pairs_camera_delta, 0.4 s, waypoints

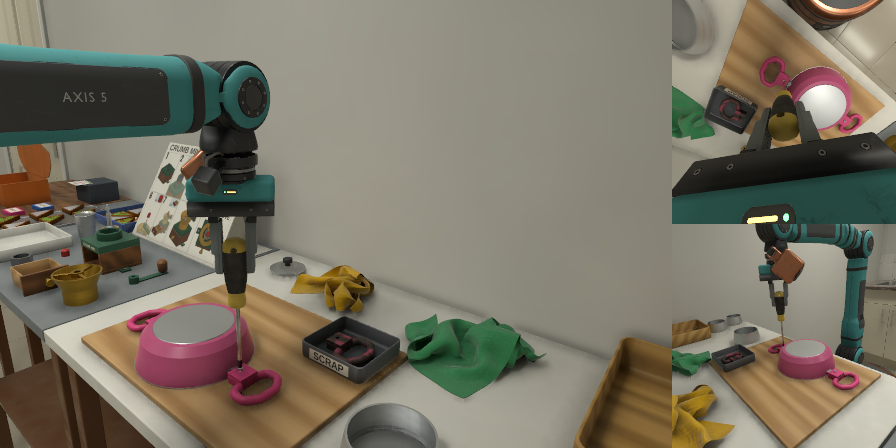R -140 55 636, -2 96 28, -99 1 -11, 31. Camera 440, 2 -96 -29

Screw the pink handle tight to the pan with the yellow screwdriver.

position x=+0 y=+2 z=+0 rotation rx=-1.0 ry=+55.5 rz=+16.6 grip=-9
